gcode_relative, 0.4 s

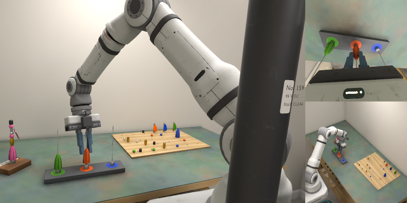R 490 293 85, -30 -9 -95, 31 -95 -1, 17. Base. Camera -245 342 376, 92 -36 -15, -35 -93 6

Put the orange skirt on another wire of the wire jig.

G91 G1 X0.5 Y-0.5 Z-6.0 A0.0 B0.0 C0.0 S0.0
